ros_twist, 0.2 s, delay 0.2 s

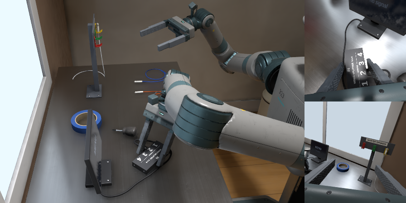R 499 -442 243, 91 39 -16, 40 -92 4, 128. L 553 -24 24, 36 35 -87, 70 -71 0, 74. Camera 647 684 759, -11 -80 -58, -99 12 2

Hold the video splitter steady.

right_twist: {linear: {x: 0.005, y: 0.157, z: -0.023}, angular: {x: -0.41, y: 0.35, z: 0.40}}
right_gripper: {position: 0.083}
left_twist: {linear: {x: 0.000, y: 0.000, z: 0.000}, angular: {x: 0.01, y: 0.00, z: 0.02}}
left_gripper: {position: 0.020}
